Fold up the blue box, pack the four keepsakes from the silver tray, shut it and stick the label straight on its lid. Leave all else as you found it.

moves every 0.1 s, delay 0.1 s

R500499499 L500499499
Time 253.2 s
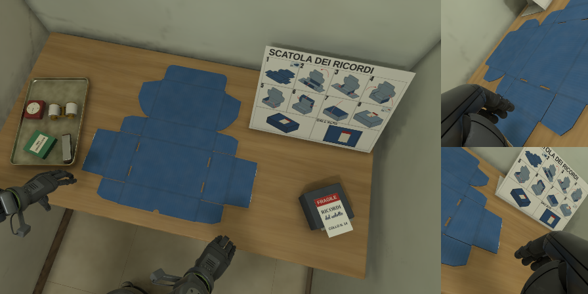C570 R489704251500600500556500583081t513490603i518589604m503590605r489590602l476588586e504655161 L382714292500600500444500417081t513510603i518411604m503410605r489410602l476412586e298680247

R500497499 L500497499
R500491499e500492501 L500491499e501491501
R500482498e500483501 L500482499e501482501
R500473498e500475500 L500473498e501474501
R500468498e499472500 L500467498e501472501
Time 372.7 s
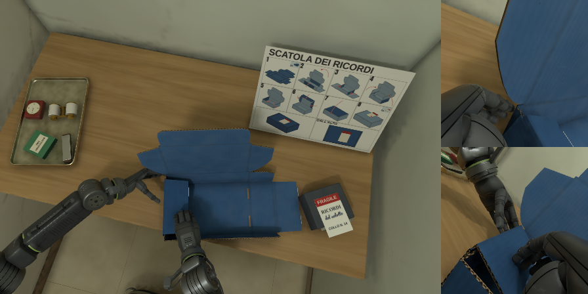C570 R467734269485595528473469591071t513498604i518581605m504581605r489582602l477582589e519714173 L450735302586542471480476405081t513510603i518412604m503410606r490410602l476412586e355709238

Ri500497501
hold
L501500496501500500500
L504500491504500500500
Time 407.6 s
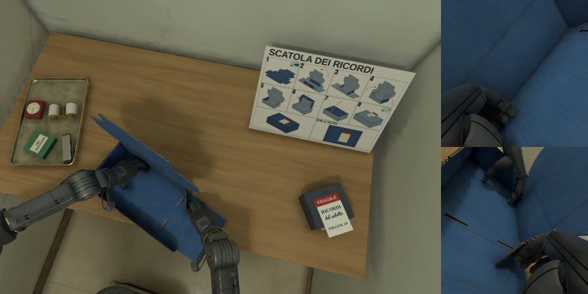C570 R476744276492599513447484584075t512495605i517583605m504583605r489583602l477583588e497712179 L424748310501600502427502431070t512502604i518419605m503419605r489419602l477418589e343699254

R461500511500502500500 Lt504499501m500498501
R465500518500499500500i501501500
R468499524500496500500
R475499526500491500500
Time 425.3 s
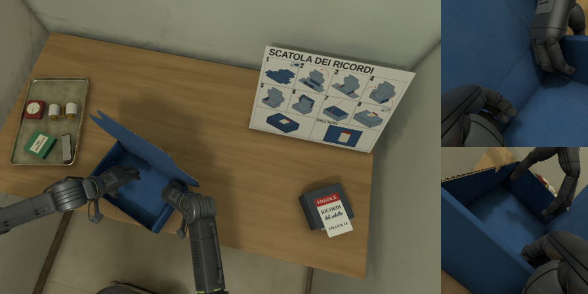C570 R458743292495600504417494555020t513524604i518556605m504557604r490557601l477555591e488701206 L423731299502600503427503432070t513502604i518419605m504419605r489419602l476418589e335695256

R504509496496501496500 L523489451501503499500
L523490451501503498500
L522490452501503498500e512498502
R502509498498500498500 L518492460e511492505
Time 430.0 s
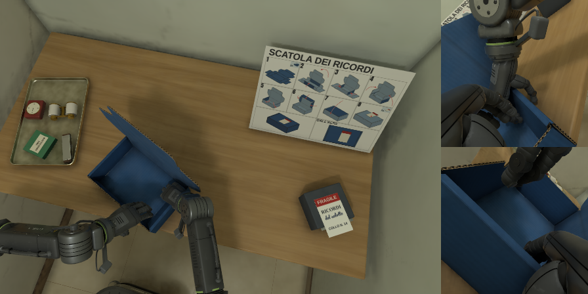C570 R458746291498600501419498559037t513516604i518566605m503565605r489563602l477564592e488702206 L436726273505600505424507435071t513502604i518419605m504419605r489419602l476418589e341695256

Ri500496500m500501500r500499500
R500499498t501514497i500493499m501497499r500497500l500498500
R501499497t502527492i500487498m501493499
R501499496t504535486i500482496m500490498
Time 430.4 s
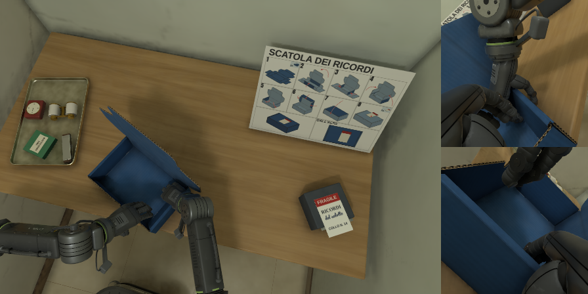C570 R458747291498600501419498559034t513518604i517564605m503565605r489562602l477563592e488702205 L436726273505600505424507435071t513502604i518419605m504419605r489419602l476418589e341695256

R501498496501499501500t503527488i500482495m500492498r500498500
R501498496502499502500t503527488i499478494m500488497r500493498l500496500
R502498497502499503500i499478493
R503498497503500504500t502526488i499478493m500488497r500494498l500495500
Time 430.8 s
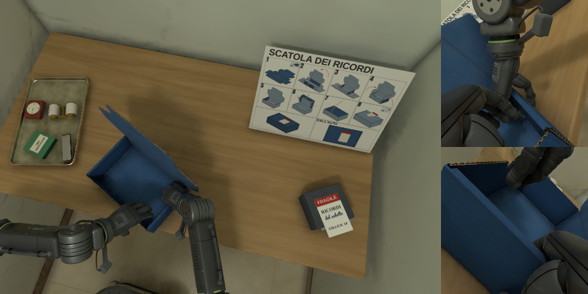C570 R458746290497600502419496558020t514528602i518560605m503560604r490560602l477561592e489702204 L436726273505600505424507435071t513502604i518419605m504419605r489419602l476418589e341695256

R504498497503500504500t503526487r500496499l500496500
R503498496503500504500
R502498497503500503500t503524488i500483494m501492498l500497500
R502498497502500503500
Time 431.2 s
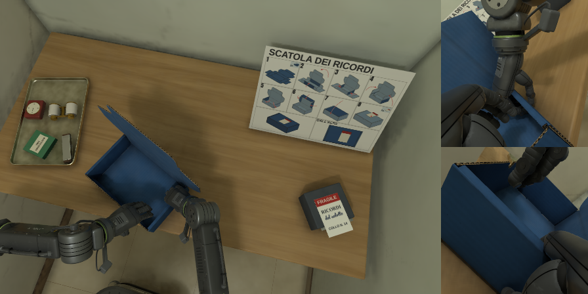C570 R459746290492600505419491558007t513534601i517553604m503553603r489554600l477556592e490703202 L436726273505600505424507435071t513502604i518419605m504419605r489419602l476418589e341695256

R501498498502500503500t504523488i500484494m500493498r500499500l500497500
R501499498t504524488i500484494m500492498l500497500
R500499498i500484494
R500498498501500501500t504524487m500492497r500499500l500498500
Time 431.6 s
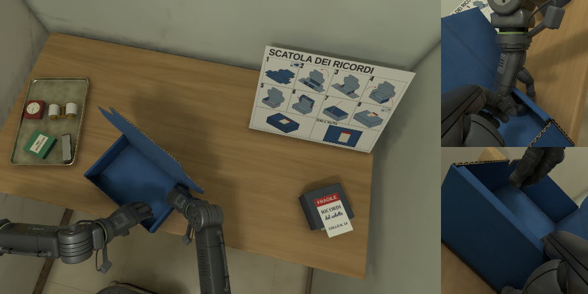C570 R460746289489599507419487558004t513535602i516551604m503551604r489553600l477552592e490704201 L436726273505600505424507435071t513502604i518419605m504419605r489419602l476418589e341695256

R499498499t504525486i501482493m500491496l500498500
hold
hold
Rt503526486r500499500l500498499
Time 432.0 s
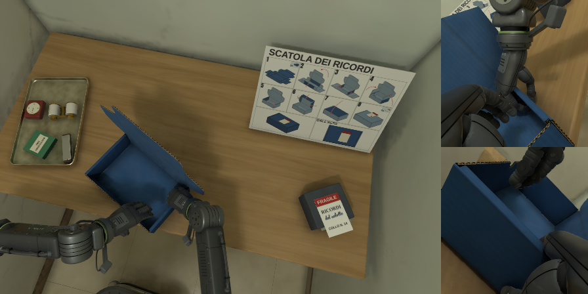C570 R460746289489599508420486558004t514534602i519550605m503550604r489552600l477551592e490704200 L436726273505600505424507435071t513502604i518419605m504419605r489419602l476418589e341695256

hold
hold
R501499501500498500500 L503500500e504496502
R502500504500496499500 L507500501500498500500e508493503
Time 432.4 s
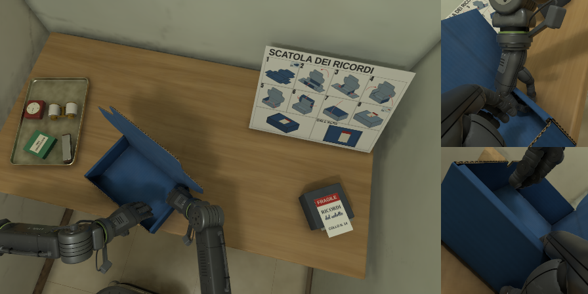C570 R460746289489599508420486558004t514534603i520550605m503550604r489551600l477550591e490704200 L436726273505600505424507435071t513502604i518419605m504419605r489419602l476418589e341695256

R503500506499494498500 L511500502e512491504
R503500507499493497500 L511500502500497500500e513492503
R503500507499493497500 L511499502500497500500e513494502
R503500507499494498500t502526486m501491496r500499500l501499500 L511500502500497500500
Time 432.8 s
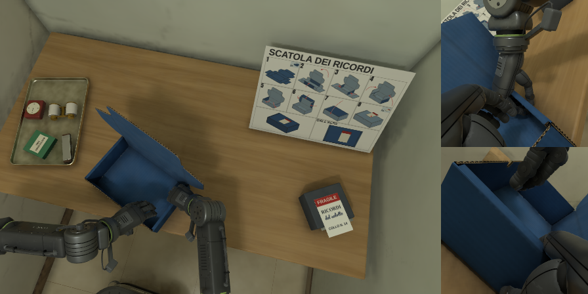C570 R461746291490599506416488553004t514534603i520550605m503550604r489551600l477550591e488702204 L439726274505600505425507434071t513502604i518419605m504419605r489419602l476418589e344693257

R503500506499494498500 L511500502500497499500
R503500506499494498500 L511500502500497499500
hold
L503499500
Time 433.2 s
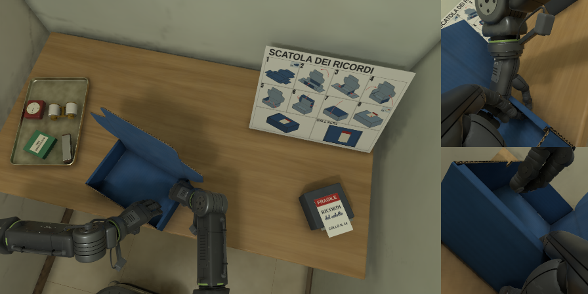C570 R463747294492600504412492546004t514534603i520550605m504550604r489551601l478551592e485699210 L443726275505600504428507431071t513502604i518419605m504419605r489419602l476418589e349692257

hold
hold
R499499499500500500500
hold
Ri496483492m500490495r501498500 L499499499
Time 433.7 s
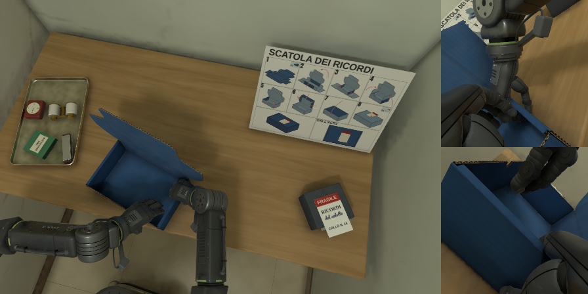C570 R463747294493600503411493545004t514534603i520550605m504550604r489551601l478550592e484698211 L444726275505600505428507430071t513502604i518419605m504419605r489419602l476418589e350692257

L498498499
hold
Rt503525487i503485494r500498500l499499500
hold
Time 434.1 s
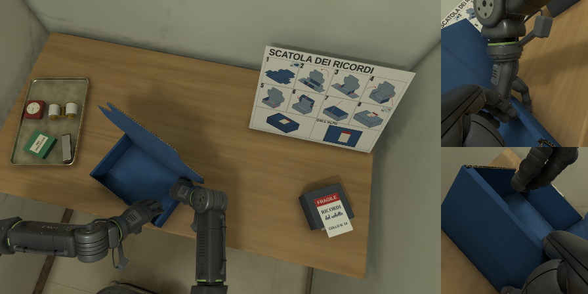C570 R463747294493600503411493545003t513534603i513550604m504549604r490549601l478549591e484698211 L444726275505600505428507430071t513502604i518419605m504419605r489419602l476418589e349692257

hold
Rt501525487i501483493m500491495r500498500l500499500 L499502503501506500500
L499506507501512500500
L499509508500512500500
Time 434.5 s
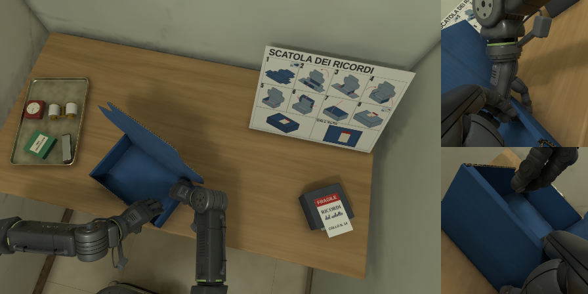C570 R463747294493600503411493545004t514534603i519551605m504549604r490549601l477548591e484698211 L444726275505600505426507433071t513502604i518419605m504419605r489419602l476418589e349692257

Rt500525487i497482492r500497499 L499511505500508500500
L499511502
R500500499 L499511500
Ri504486494m501490494r500497499 L499510499
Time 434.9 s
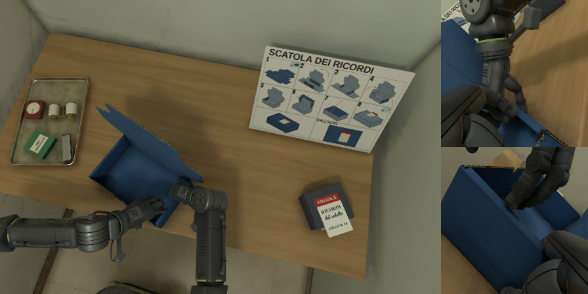C570 R463747294493600503411493545003t513534603i513550604m503549604r490548601l477548591e484698211 L444730277506600505420507440071t513502604i518419605m504419605r489419602l476418589e347693257

R499501499 L499512499
L499512500
R499502499i500483493 Li500501501
hold
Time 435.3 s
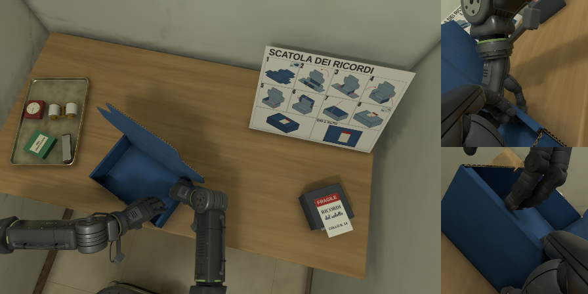C570 R463747294493600504411492545004t513534603i518550605m504549604r490548601l477548591e483698212 L444731277508599506420510441071t513502604i517418605m504419605r489419602l476418589e347694257

L500511500
hold
hold
Rt501525487r501496498 Li501502501
Rt500513495i499491497m500495498r500498499
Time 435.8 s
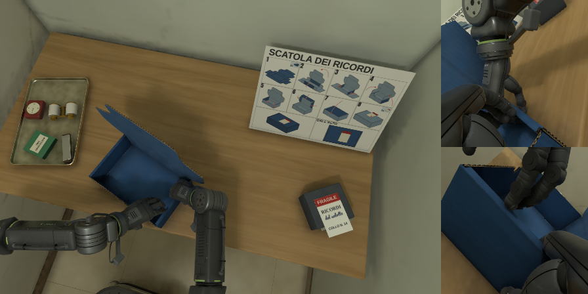C570 R463747294493600504411492545004t513534603i518550605m504549604r490548601l477548591e483698212 L444731277509599507420511441071t513502604i517418605m504419605r489419602l476418589e346694256

Rt500501500i500499500m500499500r499500500
Rt500499500i500501500m500501500r500501500l500501500
Rt500499500i500502500m500502500r500502500l500502500
Rt500499500i500502500m500502500r500503500l500503500
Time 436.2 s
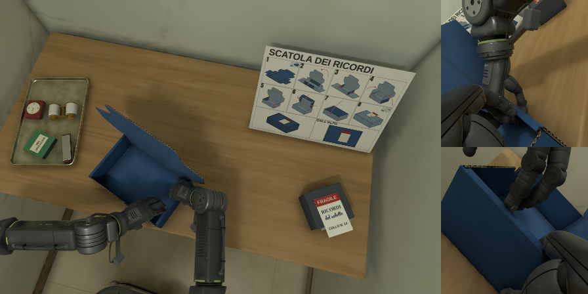C570 R463747294493600504411492545007t513532604i518552605m504550604r489549601l477548591e483698212 L444731277509599507420511441071t513502604i518418606m504419605r489419602l476418589e346695256

Rt500498500i500503500m500503500r500504500l500504500 Li500503500
Rt500490500i500507500m500508500r500508500l499510500
Rt501488500m500507501r500507501l500508500
Rt500492501i500503500m500504501l500507500 Li500504501
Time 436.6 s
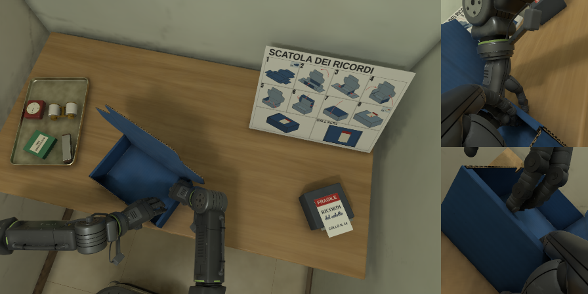C570 R463747294493600503411492545014t512528604i518555605m503554604r489554601l477554592e483698212 L444731277509599506420511441071t513502604i518418605m504419605r489419602l476418589e346695256

Rm500501501r500503500
Rr500501500 Li500505501
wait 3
Li500505502
Li500506502
hold
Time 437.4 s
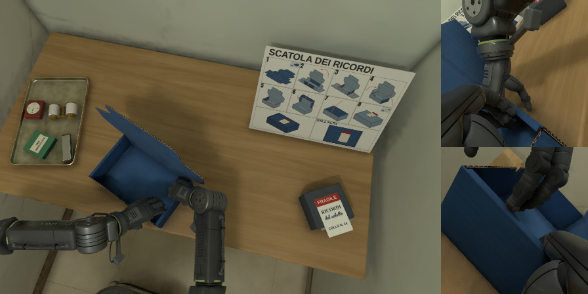C570 R463747294493600503411492545026t512520605i518559605m503559605r489559602l477561592e483698212 L444731277509599506420511441071t513502604i518418605m504419605r489419602l476418589e346695256

hold
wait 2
R501501500 Li500506501
R502502501
Li500507500
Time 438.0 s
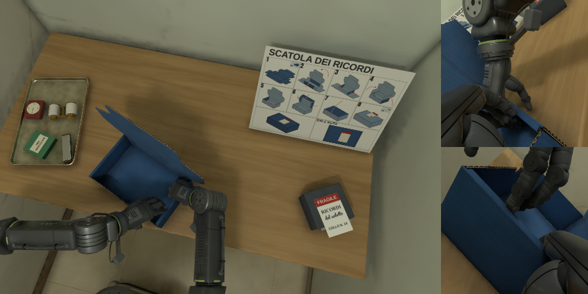C570 R463747294493600503411492545026t512520605i518559605m503559605r489559602l477561592e483698212 L444731277509599506420511441071t513502604i518418606m504419605r489419602l476418589e346695256

hold
hold
hold
R501487499 L496497499t500497500i500510501m499502500r500501500l500501501
R501472499e514489497 L490485499t500491500i500512501m499507500r500506500l500506502
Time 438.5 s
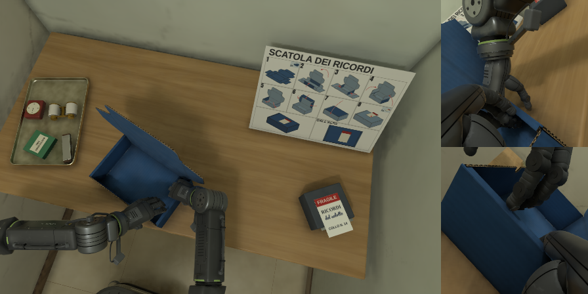C570 R463748294493600503411493545026t512520605i518559605m503559605r489559602l477561592e483698212 L444731277509599506420511441071t513502604i518418604m504419605r489419602l476418589e346695256

R500459498500500500500e521480497 L478472499499498503500t500487500i500515501m500512500r500511500l500510503
R499454495500501500500e523475495 L466463499500496500500t500494500i500506500m500511500r500511500l500509502e472481508
R501454488501505500500e527480487 L455461501501494499500t500495500i500504500m500505500r500504500l500506501
R505455482501511501500 L451462503502493498500t500497500r500504500
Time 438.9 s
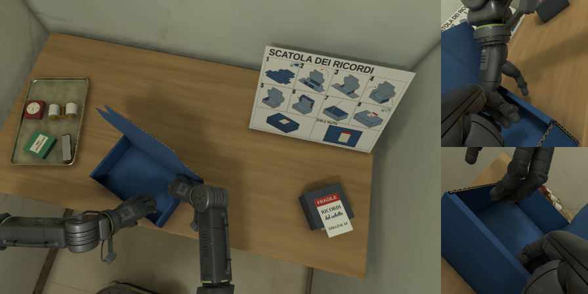C570 R464737294494600503411493545026t512520605i518558605m503559605r489559602l477561592e489693210 L438724278507600506421509439049t513492604i518431605m503429605r489428602l477427592e341691258

R511459476502517502500 L449463504502493498500t500485499i500508500m500502500e454473502
R514461472502520502500 L450464504502493499500t500497500i500502500m500501500e453470500
R515463469502522503500 L449464504502493499500t500502500i500499500m500502500e452461498
R515463469502522503500 L449464503502493498500e452467492
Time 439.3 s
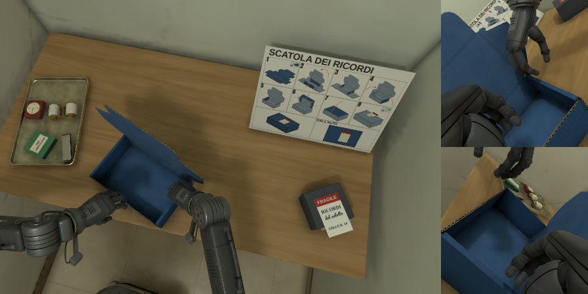C570 R467722288494600507420491559026t512520605i518558605m503559605r489559602l477561592e501689200 L421711279509599509427513433036t513483604i518436605m503432605r489432603l477430592e325683259

R515464469502522503500 L448464503502493498500e454470488
R515464469502522502500 L448463504502493498500
R515464469502522502500 L448464504502493498500
R515463469502522502500 L449463504502493498500
